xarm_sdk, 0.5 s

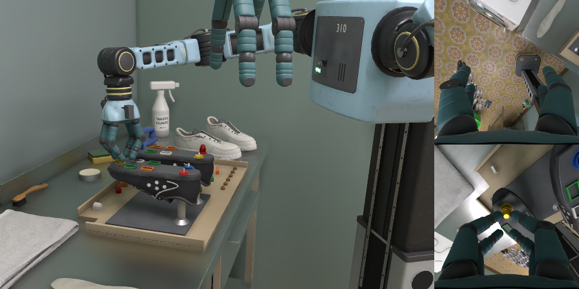R 550 -185 1081, -4 8 -100, -90 -44 0, 12, tips 18 -14 131, 19 14 131, -19 13 131, -19 -14 131. L 430 389 1361, 0 0 -100, 0 -100 0, 112, tips 19 66 131, 19 -66 131, -19 -66 131, -19 66 131. Base. Camera 574 853 1413, -23 -93 -28, -97 23 3
right.set_servo_cartesian([549.7, -184.8, 1081.0, 179.9, 5.1, -63.6])
right.set_gripper_position(89)
right.move_thumb(18.1, -13.8, 130.8)
right.move_index(18.6, 14.1, 131.4)
right.move_middle(-18.6, 12.8, 131.2)
right.move_ring(-18.6, -13.8, 130.8)
left.set_servo_cartesian([429.7, 388.7, 1361.4, 179.9, 0.1, 0.1])
left.set_gripper_position(850)
left.move_thumb(18.6, 66.1, 131.0)
left.move_index(18.6, -66.1, 131.0)
left.move_middle(-18.6, -66.1, 131.0)
left.move_ring(-18.6, 66.1, 131.0)
base.move(0.0, 0.0, 0.0)

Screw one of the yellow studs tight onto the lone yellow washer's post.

right.set_servo_cartesian([560.4, -183.1, 1078.8, 180.0, 5.0, -96.6])
right.set_gripper_position(0)
right.move_thumb(18.1, -8.0, 128.8)
right.move_index(18.6, 2.8, 127.3)
right.move_middle(-18.6, 3.9, 127.7)
right.move_ring(-18.6, -5.0, 127.5)
left.set_servo_cartesian([429.8, 388.9, 1361.3, 180.0, 0.1, 0.1])
base.move(-0.1, -0.1, 0.0)
